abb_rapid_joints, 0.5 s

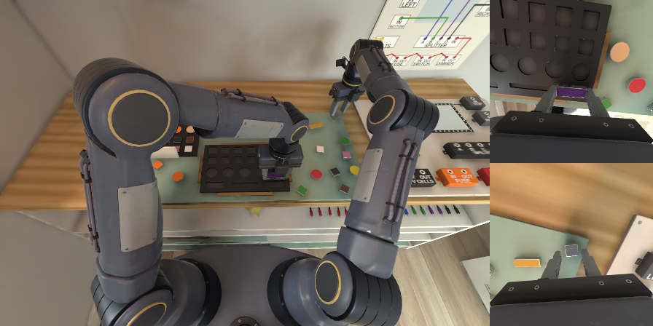R joints 11 58 -1 35 -19 83 -29, 651 -365 46, 0 0 -100, 34 -94 0, 38. L joints -44 44 4 94 -19 58 62, 367 -99 54, 0 0 -100, 3 -100 0, 55. Torso joints 409. Base. Head -1 56. Camera 44 -2 610, 55 -1 -83, -1 -100 0
T_ROB_R: MoveAbsJ [10.7,58.2,-1.0,35.0,-19.0,82.9,-29.2], vmax, fine, tool0;
T_ROB_R: g_MoveTo 38.0;
T_ROB_L: MoveAbsJ [-44.1,44.4,3.7,94.1,-19.3,58.0,61.6], vmax, fine, tool0;
T_ROB_L: g_MoveTo 55.0;
Set_torso [409.0];
Set_base [0.0,0.0,0.0];
Set_head [-0.8,56.5];

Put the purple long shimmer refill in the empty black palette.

T_ROB_R: MoveAbsJ [10.8,58.3,-1.0,34.9,-19.0,82.9,-29.5], vmax, fine, tool0;
T_ROB_L: MoveAbsJ [-45.1,44.2,4.0,96.7,-19.8,56.0,62.1], vmax, fine, tool0;
T_ROB_L: g_MoveTo 48.4;
Set_base [0.1,0.0,0.0];
